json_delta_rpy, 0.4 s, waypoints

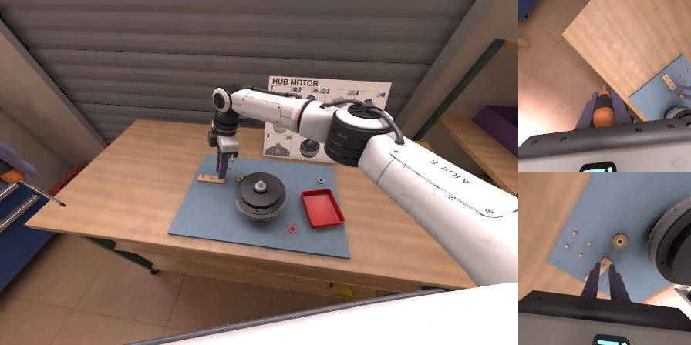R 558 64 56, -6 23 -97, -97 -25 0, 20. L 410 401 271, 0 0 -100, 64 -77 0, 29. Base. Head -8 49. Camera 147 -11 509, 65 -9 -75, -14 -99 0

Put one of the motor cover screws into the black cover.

{"right": {"position": {"x": 1.1, "y": -0.9, "z": -20.1}, "rotation": {"roll": 0.0, "pitch": -0.3, "yaw": 0.1}}, "left": {"position": {"x": -0.2, "y": 0.0, "z": 0.3}, "grip": 0.00}, "base": {"forward": -0.1, "left": 0.0, "turn_left": 0.0}}
